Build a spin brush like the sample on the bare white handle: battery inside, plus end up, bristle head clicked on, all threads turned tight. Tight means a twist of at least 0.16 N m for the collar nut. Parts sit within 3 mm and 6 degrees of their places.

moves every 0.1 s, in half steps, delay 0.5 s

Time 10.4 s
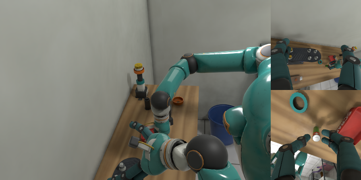C533 R511694436500600500469500595025t500479646i512521647m488521647e549636500 L485616355430549553533456584126t500575645i512426647m488426647e553635274

Ri500495500
Rt500506498i500497499m500496499
Rt500512496i500496497m500492497
R500496500t500512496i500496497
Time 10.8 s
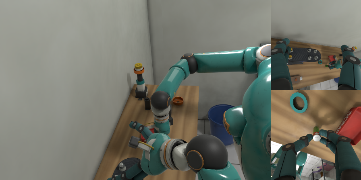C533 R511694436500600500469500595015t500484646i512515647m488516647e549636500 L485616355430549553533456584126t500575645i512426647m488426647e553635274

R500476504500502500500i500494497m500492497
R501452511500508500500t500509497
R503436535500514500500
R507430558500520500500m500491497
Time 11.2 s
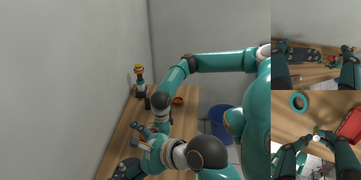C533 R511694436500600500469500595013t500484645i512513647m488515647e549636500 L485616355430549553533456584126t500575645i512426647m488426647e553635274

R509436578500524500500t500511495i500492497m500490496
R510448588500524500500t500512495m500489496
R509458595500522500500i500491497m500488496
R510464597499522498500t500512495
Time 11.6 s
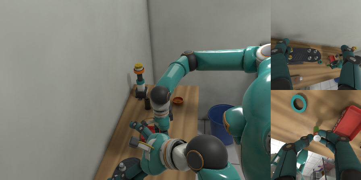C533 R511688437500600500473500596011t500486645i512513646m488515647e549634501 L485616355430549553533456584126t500575645i512426647m488426647e553635274

R512470601501524497500
R512474601502524499500
R512480601500522500500
R511482603500522500500
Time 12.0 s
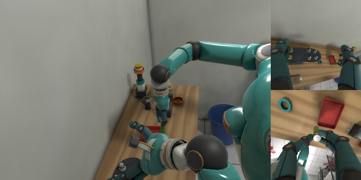C533 R513675455499600500490500599011t500486645i512513646m488515647e556626513 L485616355430549553533456584126t500575645i512426647m488426647e553635274

R511486603500524500500
R512490601502524499500
R511496590502518499500
R508498573500514500500
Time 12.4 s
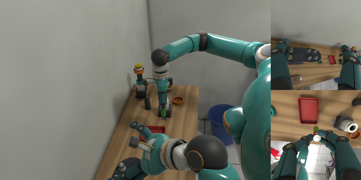C533 R515669476499600500507500600011t500486645i512513646m488515647e568622525 L485616355430549553533456584126t500575645i512426647m488426647e553635274

R506506552500508500500
R503508535
R502508517
hold
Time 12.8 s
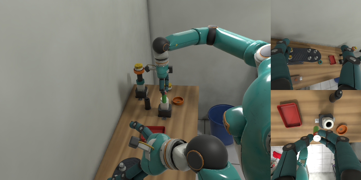C533 R518666498500600500524500597011t500486645i512513646m488515647e581619534 L485616355430549553533456584126t500575645i512426647m488426647e553635274

R500500500
hold
R499498498502500499500
R495500498503500496500
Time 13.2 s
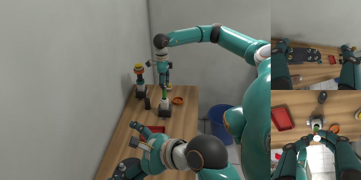C533 R519667508500600500528500596011t500486645i512513646m488515647e587619537 L485616355430549553533456584126t500575645i512426647m488426647e553635274

R490502499502500492500
R492506498502500492500
R494508497
R497510499
R500510500
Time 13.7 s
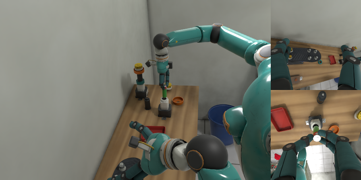C533 R519667508500600501528499596011t500486645i512513646m488515647e587619537 L485616355430549553533456584126t500575645i512426647m488426647e553635274

R502512499
R500512500
R500512500
R500510500
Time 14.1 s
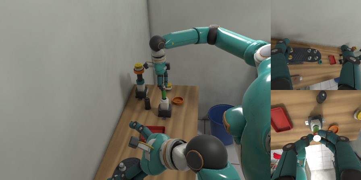C533 R518669508505600502528497596011t500486645i512513646m488515647e584620535 L485616355430549553533456584126t500575645i512426647m488426647e553635274

R500512500
R500512500
R500510500
R500510500i500492497m500488495
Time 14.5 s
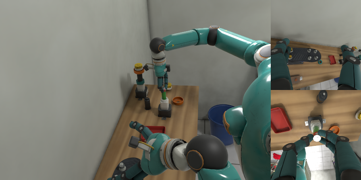C533 R518671508504600502528497596011t500486645i512513646m488515647e584621535 L485616355430549553533456584126t500575645i512426647m488426647e553635274

R500510500
R500512500
R500512500
R500510500
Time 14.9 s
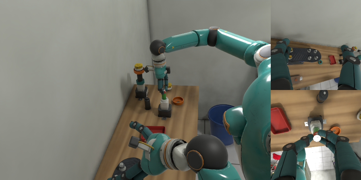C533 R518674508505600502528497596011t500486645i512513646m488515647e584622535 L485616355430549553533456584126t500575645i512426647m488426647e553635274

R500510500
R500510500
R500512500
R500510500
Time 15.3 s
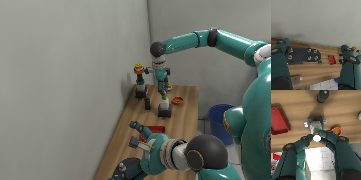C533 R518676508505600502528497596011t500486645i512513646m488515647e584623535 L485616355430549553533456584126t500575645i512426647m488426647e553635274

R500512500
R500512500
R502512499
R502510499
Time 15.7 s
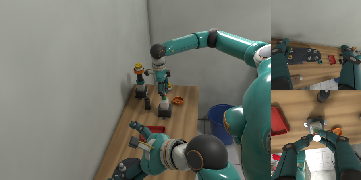C533 R518679508504600502528497596011t500486645i512513646m488515647e584624535 L485616355430549553533456584126t500575645i512426647m488426647e553635274

R500508500
hold
hold
hold
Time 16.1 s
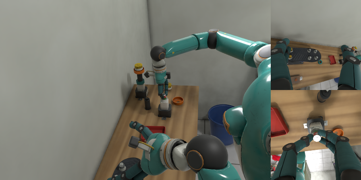C533 R518681508504600502528497596011t500486645i512513646m488515647e584625535 L485616355430549553533456584126t500575645i512426647m488426647e553635274

Rt500506498i500496499m500494498
R500498500t500501500i500499500m500499500
R500496500t500498500i500502500m500501500
R500494500t500497500i500503500m500503500
R498484501502500504500t500497499i500504499m500504499
R495472503504502511500t500492500i500508500m500508500
R481468515504502520500t500484500i500516500m500515500
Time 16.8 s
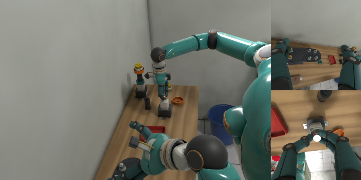C533 R518683508504600502528497596011t500486645i512513646m488515647e584626535 L485616355430549553533456584126t500575645i512426647m488426647e553635274

R464472529507502526500m500512500
R452480538507502530500e516486507
R449490540508502532500
R449502540508502532500
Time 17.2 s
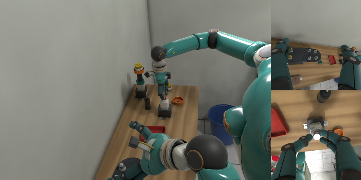C533 R517680508502600503529497596018t500482645i512517646m488519647e584625536 L485616355430549553533456584126t500575645i512426647m488426647e553635274

R450512537508502532500
R459524529507502528500
R472532520506502524500
R485530510504502516500
